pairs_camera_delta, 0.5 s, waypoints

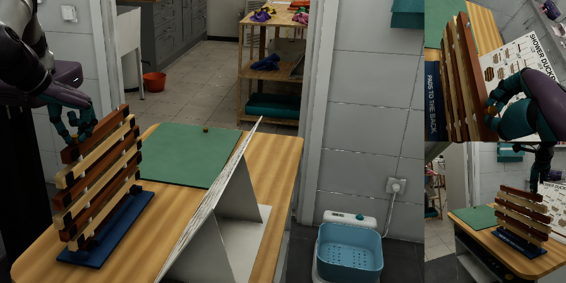R -287 -11 920, 0 90 44, 83 -25 51, 9, tips 15 34 124, 24 59 125, 6 58 125, -10 40 59, -21 39 54. Base. Camera 689, 0 -90 -44

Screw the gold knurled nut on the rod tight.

position x=+0 y=-1 z=+2 rotation rx=+0.2 ry=+17.2 rz=+8.5 grip=-9 thumb thumb_x=+3 thumb_y=+20 thumb_z=-7 index index_x=-2 index_y=-10 index_z=-4 middle middle_x=+0 middle_y=-8 middle_z=-4 ring ring_x=+0 ring_y=+1 ring_z=-3 little little_x=+0 little_y=+1 little_z=-2 | base forward=+0 left=+0 turn_left=+0.0
